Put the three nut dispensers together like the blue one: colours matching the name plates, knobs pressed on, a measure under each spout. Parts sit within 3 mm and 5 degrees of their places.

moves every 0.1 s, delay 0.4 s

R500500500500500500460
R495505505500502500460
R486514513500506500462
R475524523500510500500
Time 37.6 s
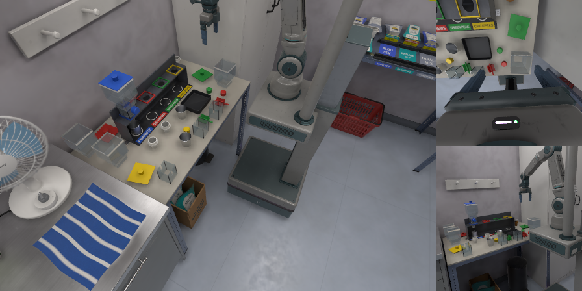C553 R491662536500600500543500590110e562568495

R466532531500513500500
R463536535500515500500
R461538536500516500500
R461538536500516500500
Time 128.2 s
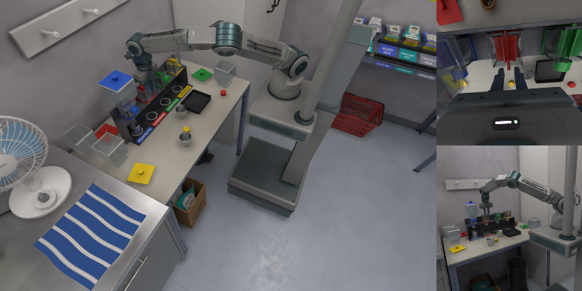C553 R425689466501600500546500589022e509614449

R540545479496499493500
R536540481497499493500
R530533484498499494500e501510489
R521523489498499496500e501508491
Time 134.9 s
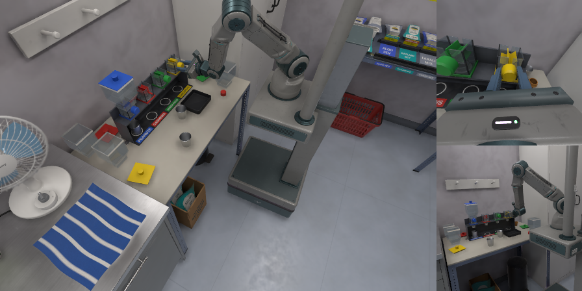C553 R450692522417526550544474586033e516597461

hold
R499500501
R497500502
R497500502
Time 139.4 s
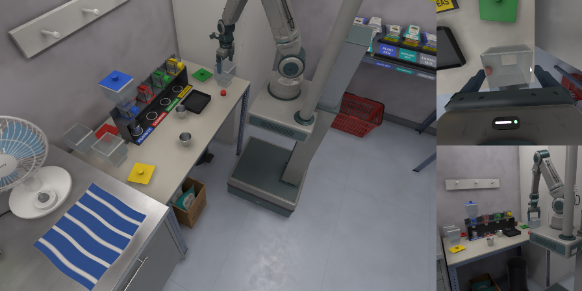C553 R511708540500600500554500584110e542576501

R500500500500500500494
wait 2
R498486500
R494471500
R483459500500499500500
R470454500
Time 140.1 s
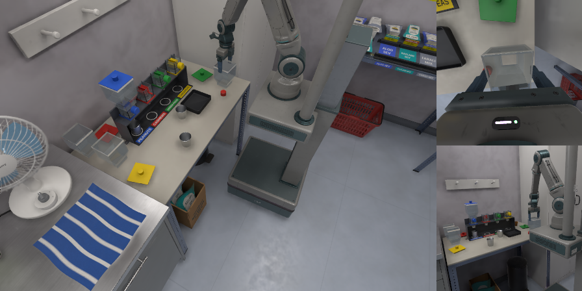C553 R511708540500600500554500584092e542576501

R461452500500499500500
R459452499
R459453499500499500500
R459453500
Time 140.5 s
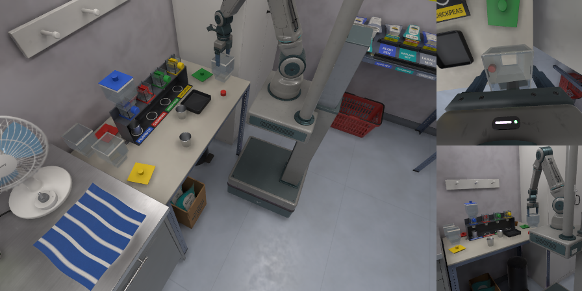C553 R506695540500600500553500585092e547573497

R458453500500498501500
R457454498
R455457496500499500500
R453461493500499500500
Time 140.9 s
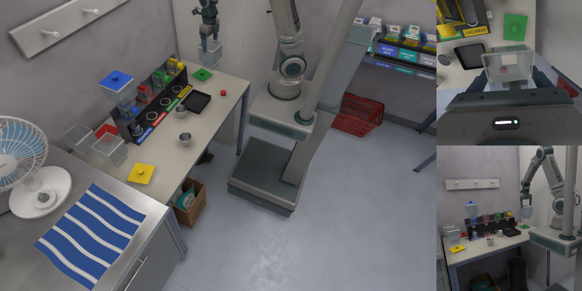C553 R488674540501600500552500585092e549571493

R449469488500498500500
R448479483500497501500
R451494479500497501500
R459505479
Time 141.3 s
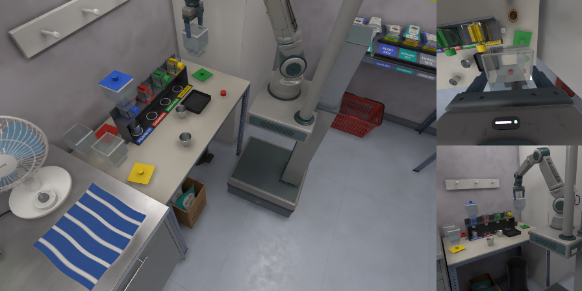C553 R470655539501600500551500586092e543574493

R471510483500499500500
R482510489500499500500
R491508495500499501500
R497506498
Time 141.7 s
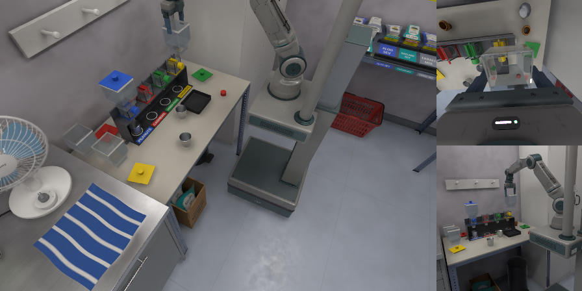C553 R449649531500600500547500588092e530582493

R499503499
hold
R500500500
hold
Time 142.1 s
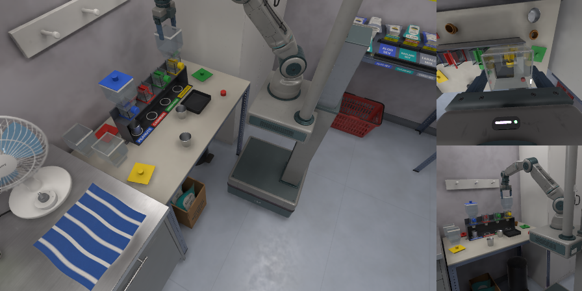C553 R442653527500600500546500589092e523587493

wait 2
R501502500
R501504500501500500500e498501495
R501505500
R500505499
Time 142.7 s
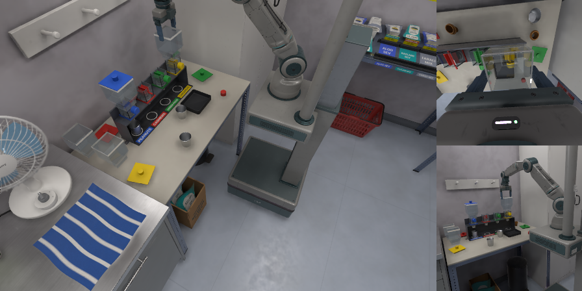C553 R442654527500600500546500589092e523587493

R500505500
R500506501
R500506500
R501505500
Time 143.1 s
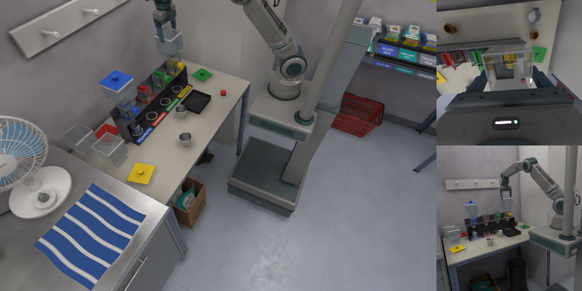C553 R442656526500600501546499589092e522587491

R501504500
R500505500
R500506500
R500505500
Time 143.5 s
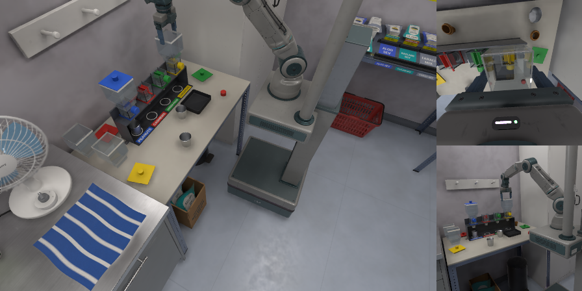C553 R442658527500600501546499589092e522588491

R500502500
R500501500
hold
hold
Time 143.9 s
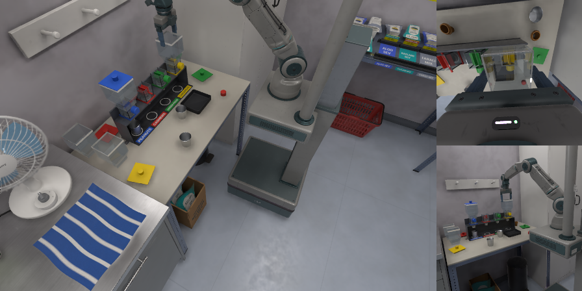C553 R442661527500600501546499589092e522588491

R500499500
hold
hold
hold
R500500500500500500511
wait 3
R501495500
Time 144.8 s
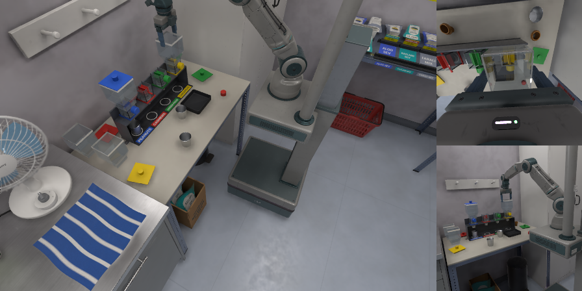C553 R442661527500600501546500589092e522588491

R501483500
R506473499
R519472495
R534483492499501499500
R547504491498503497500
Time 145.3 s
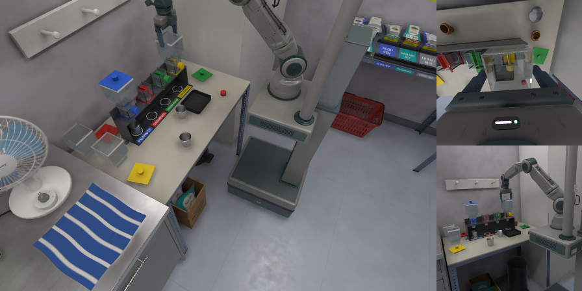C553 R442660527500600501546499589103e522588491

R552525494496505495460
R550539498495507493460
R546545500494508492460
R542548500494508492486
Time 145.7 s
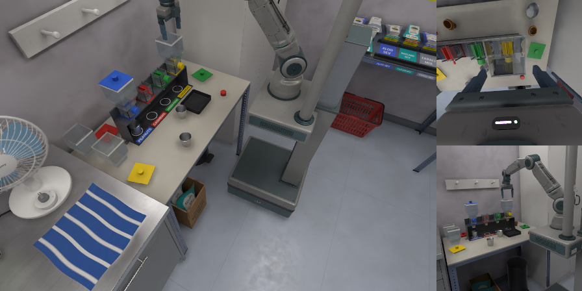C553 R449650525500600500547500588103e530581490

R539549500495507493500
R537551498497505495500
R535553496498504496500e490506501
R533553495498503496500
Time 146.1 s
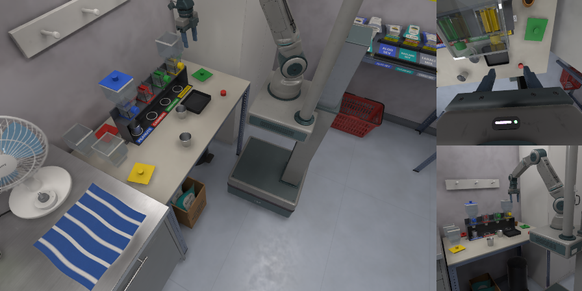C553 R470665523509599493555501584061e539576489

R531554495498502497500
R530554494499502498500
R528552493
R525547494500501499500
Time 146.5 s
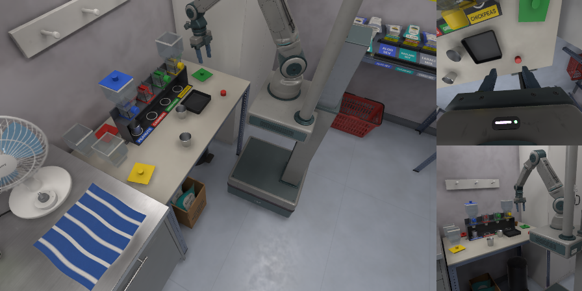C553 R487687522516598487562501579056e537577491

R520539495499501499500
R515527497
R510518498
R506511498
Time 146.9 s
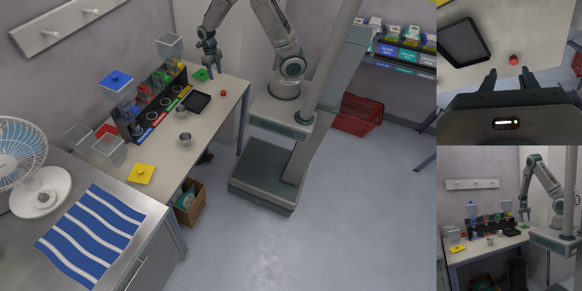C553 R499710520519597484564500577056e529583494

R503506499
R501503500
hold
hold
